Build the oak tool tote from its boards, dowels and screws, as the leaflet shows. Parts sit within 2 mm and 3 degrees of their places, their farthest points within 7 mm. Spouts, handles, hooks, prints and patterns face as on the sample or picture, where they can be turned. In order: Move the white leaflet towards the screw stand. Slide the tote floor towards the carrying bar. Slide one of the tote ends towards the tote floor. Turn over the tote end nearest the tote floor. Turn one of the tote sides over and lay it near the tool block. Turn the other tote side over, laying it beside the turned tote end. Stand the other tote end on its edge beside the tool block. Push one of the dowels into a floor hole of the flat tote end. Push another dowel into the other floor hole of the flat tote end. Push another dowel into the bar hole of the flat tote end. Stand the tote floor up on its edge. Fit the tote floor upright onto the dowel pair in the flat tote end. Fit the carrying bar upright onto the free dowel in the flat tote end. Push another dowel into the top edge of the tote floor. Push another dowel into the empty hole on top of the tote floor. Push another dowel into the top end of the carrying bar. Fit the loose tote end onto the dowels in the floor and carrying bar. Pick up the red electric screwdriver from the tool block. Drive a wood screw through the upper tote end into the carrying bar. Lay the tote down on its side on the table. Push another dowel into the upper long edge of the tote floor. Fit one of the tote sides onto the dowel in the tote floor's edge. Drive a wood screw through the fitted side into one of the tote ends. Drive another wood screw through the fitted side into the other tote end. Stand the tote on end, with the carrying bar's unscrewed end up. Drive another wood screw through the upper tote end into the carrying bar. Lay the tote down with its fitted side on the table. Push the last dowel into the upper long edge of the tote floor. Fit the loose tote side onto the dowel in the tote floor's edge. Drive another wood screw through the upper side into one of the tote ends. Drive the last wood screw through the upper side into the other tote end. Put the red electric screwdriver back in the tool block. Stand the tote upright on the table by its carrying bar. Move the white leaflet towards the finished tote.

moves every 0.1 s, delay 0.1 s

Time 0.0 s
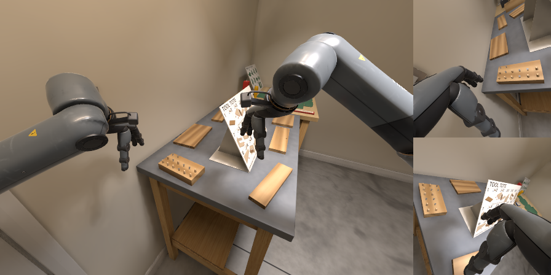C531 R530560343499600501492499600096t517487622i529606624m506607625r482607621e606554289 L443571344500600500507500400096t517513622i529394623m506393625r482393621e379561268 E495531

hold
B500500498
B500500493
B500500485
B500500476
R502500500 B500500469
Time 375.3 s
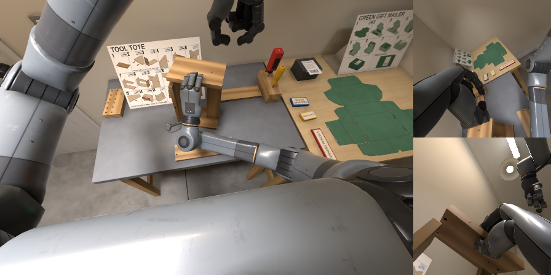C563 R486600359518500598497400501009t517531623i524557625m506557624r487556621e562612284 L512551329499600501405499468005t517468607i525439609m506456574r487460566e421558302 E491562

R499505499504498498500
R500506500505498498500t505540480i498472485r501492496
R500505500504499498500
hold
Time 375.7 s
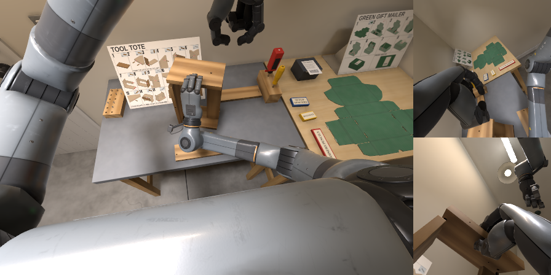C563 R486602359516495599495400496009t517531623i524557625m506556624r487555621e563611285 L512551329499600501405500468005t517468607i525439609m506456574r487460566e421558302 E491562

R499500499501500499500
hold
hold
R500501500
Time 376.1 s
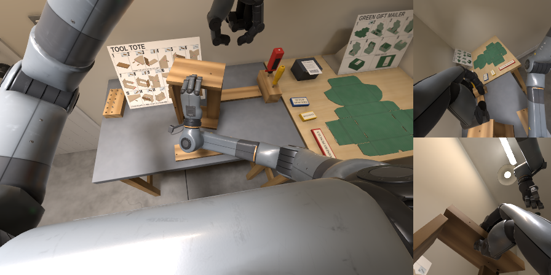C563 R486603359516494599494400495009t517531623i524557625m506556624r487555621e562611285 L512551329499600501405500468005t517468607i525439609m506456574r487460566e421558302 E491562

R501503500500499500500
R501503500
R500503500
R500504499
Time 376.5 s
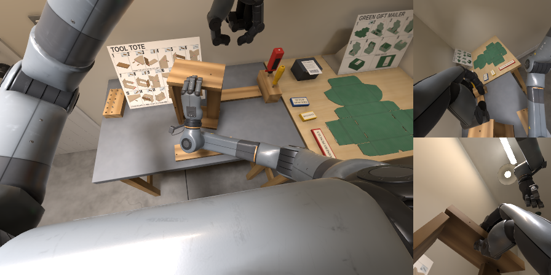C563 R486604360515494599494400495009t517531623i524557625m506556624r487555621e563611285 L512551329499600501405500468005t517468607i525439609m506456574r487460566e421558302 E491562

R500504499
hold
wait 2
R500501500
R500500500
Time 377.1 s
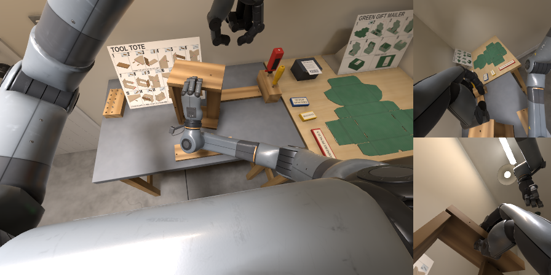C562 R486605360515494599494400495009t517531623i524557625m506556624r487555621e562611285 L512551329499600501405500468005t517468607i525439609m506456574r487460566e421558303 E491562

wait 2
Rt502522493i499485494m500494497r500496498 L500500500
Rt500499500i500499500m500499500r500499500
Ri500501500m500501500r500501500
R500500500t500499500i500501500m500501500r500502500
Rt500499499i500502499m500502499r500502500
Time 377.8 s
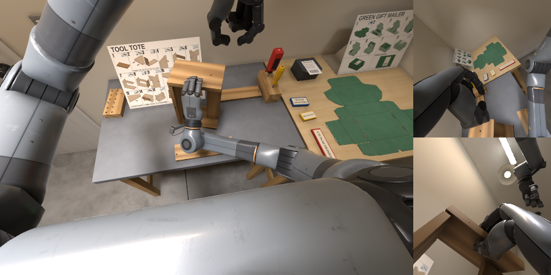C562 R486605360515494599494400495013t517529624i525559626m506558625r487557621e562611285 L512551329499600501405500468005t517468607i525439609m506456574r487460566e421558303 E491562

Rt500498499i500502499m500503499r500503500
Rt500493500i501510499m500509500r499510500
Rt500491500i501513499m500513500r499510500
Rt500495501i501510500r499511500
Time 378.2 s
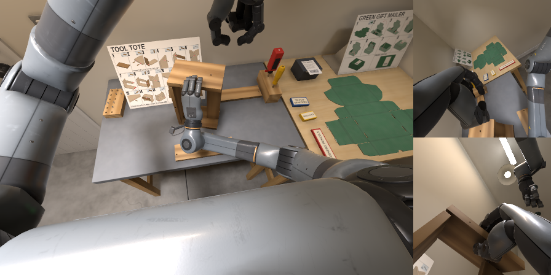C563 R486605360515494599494400495024t517524623i525565625m506565624r486564621e562611285 L512551329499600501405500468005t517468607i525439609m506456574r487460566e421558302 E491562

Rm500505500
hold
Rt500501500
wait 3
R498501485
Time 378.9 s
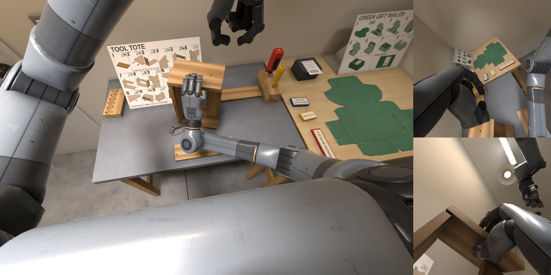C562 R486605360515494599494400495034t517521624i526573625m506572624r485572621e562611285 L512551329499600501405500468005t517468607i525439609m506456574r487460566e421558302 E491562

R495502471
R495502466
R496500471
R498500483
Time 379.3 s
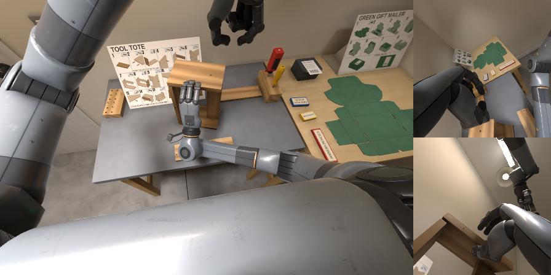C563 R484606350515494599494400495034t517521624i526573625m506572624r485572621e563613281 L512551329499600501405500468005t517468607i525439609m506456574r487460566e421558302 E491562

hold
hold
hold
hold
